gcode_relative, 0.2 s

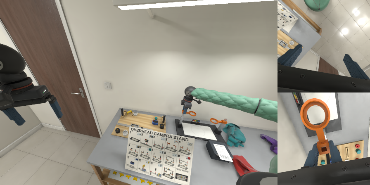R 644 -614 222, 0 0 -100, -87 50 0, 27. L 499 252 538, 0 0 -100, 0 100 0, 110. Base. Camera 148 -29 796, 83 -25 -50, -29 -96 0

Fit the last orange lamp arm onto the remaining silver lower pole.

T1 G91 G1 X0.2 Y-0.3 Z-3.0 A0.0 B0.0 C0.0 S0.0
